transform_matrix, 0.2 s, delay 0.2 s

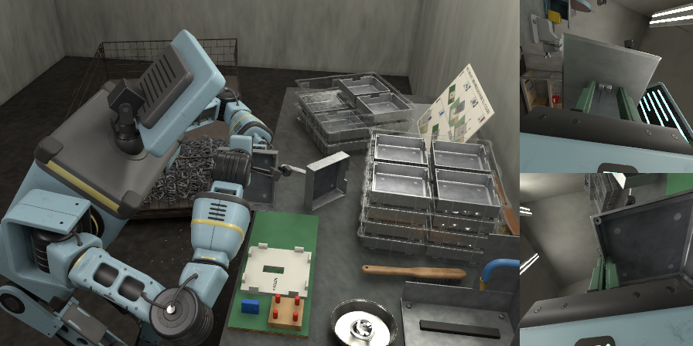R 419 86 331, -5 95 -32, 2 -31 -95, 3. L 424 102 252, 5 -95 31, -3 31 95, 40. Base. Camera 662 -1001 989, -16 82 -54, 98 19 0
right matrix: 0.999 0.021 -0.049 0.419 0.053 -0.314 0.948 0.086 0.004 -0.949 -0.315 0.331; gripper: 0.003
left matrix: 0.999 -0.028 0.046 0.424 0.053 0.308 -0.950 0.102 0.012 0.951 0.309 0.252; gripper: 0.040
base: 0.000 0.000 0.000

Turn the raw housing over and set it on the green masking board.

right matrix: 0.999 0.030 -0.046 0.432 0.054 -0.394 0.918 0.079 0.009 -0.919 -0.395 0.305; gripper: 0.000
left matrix: 0.999 -0.025 0.039 0.414 0.045 0.307 -0.951 0.160 0.012 0.951 0.308 0.243
